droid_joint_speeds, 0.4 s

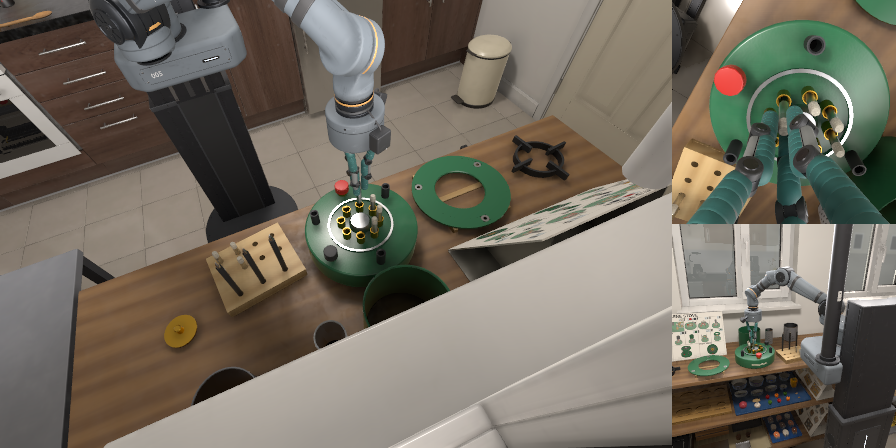R joints 0 -40 58 70 -16 61 35, 573 304 152, 0 0 -100, 20 98 0, 11. Torso joints 821. Base. Camera 1011 122 687, -56 15 -82, 38 92 -9

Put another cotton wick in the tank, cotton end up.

[0.01, -0.01, 0.15, -0.01, 0.05, -0.17, 0.06, 0.94, 0.000, 0.000, 0.000, 0.000]
